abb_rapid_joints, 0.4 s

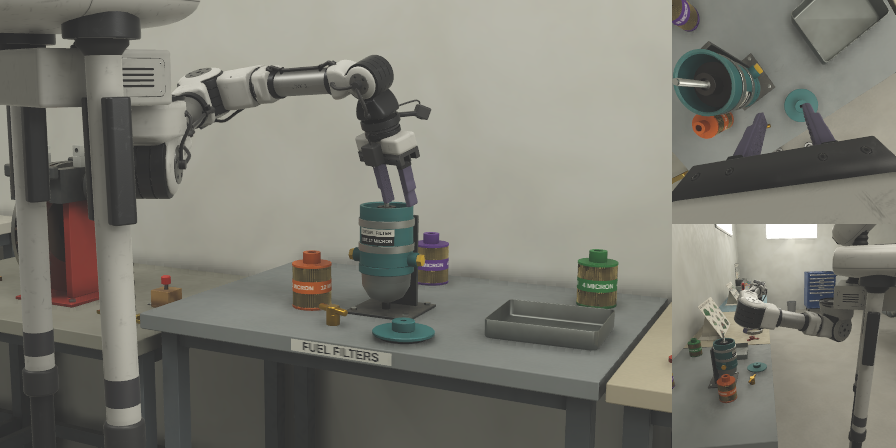R joints -50 105 76 122 -92 -89 -75, 689 -95 248, 32 1 -95, 1 -100 0, 51. Torso joints 606. Base. Camera -427 -1352 466, 60 78 -16, 79 -61 0
MoveAbsJ [-49.6,104.9,76.5,121.8,-91.8,-88.6,-74.5], vmax, fine, tool0;
g_MoveTo 51.2;
Set_torso [606.3];
Set_base [0.0,0.0,0.0];

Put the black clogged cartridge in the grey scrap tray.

MoveAbsJ [-55.6,104.6,72.3,113.5,-94.0,-91.2,-62.2], vmax, fine, tool0;
Set_base [0.1,0.0,0.0];
